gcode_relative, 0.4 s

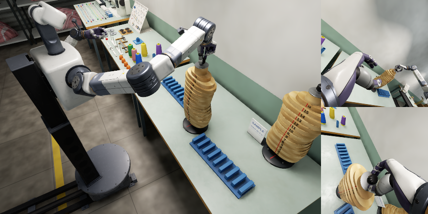R 587 -460 493, 0 0 -100, 90 43 0, 36, tips 15 21 125, 23 72 125, 7 72 125, -10 40 66, -21 39 59. L 395 252 476, 0 -100 1, -100 0 -8, 44, tips 15 -17 125, 23 -76 126, 6 -77 125, -10 -40 66, -21 -39 59. Base. Camera -110 -998 998, 44 58 -69, 76 -65 -6

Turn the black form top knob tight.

T1 G91 G1 X-0.5 Y0.2 Z0.2 A0.1 B-0.3 C36.7 S36.3
T2 G91 G1 X0.0 Y0.0 Z0.0 A0.0 B0.0 C0.0 S44.6
